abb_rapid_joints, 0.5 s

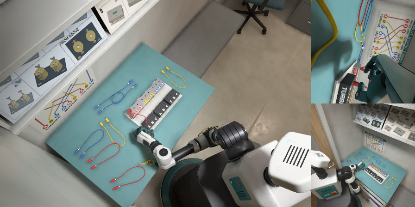R joints -16 12 112 -57 -84 12, 267 -454 64, -39 -79 -47, 88 -47 5, 15, tips 17 26 107, 17 68 107, 6 43 75, -10 40 66, -21 39 59. Torso joints 398. Base. Camera 421 -103 1272, -21 -35 -91, -91 40 5
MoveAbsJ [-16.1,12.2,112.1,-57.0,-83.6,12.3], vmax, fine, tool0;
g_MoveTo 14.7;
Set_thumb [17.5,25.9,106.8];
Set_index [17.3,68.3,106.8];
Set_middle [6.4,43.1,74.6];
Set_ring [-9.6,40.0,65.8];
Set_little [-21.1,39.2,59.1];
Set_torso [397.7];
Set_base [0.0,0.0,0.0];

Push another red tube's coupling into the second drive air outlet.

MoveAbsJ [-2.2,12.0,105.9,-48.4,-81.7,29.0], vmax, fine, tool0;
g_MoveTo 14.1;
Set_thumb [17.3,26.0,106.2];
Set_index [17.2,66.9,107.2];
Set_middle [6.4,43.9,74.3];
Set_ring [-9.7,40.4,65.3];
Set_little [-20.8,39.2,59.3];
Set_base [0.2,-0.2,0.0];
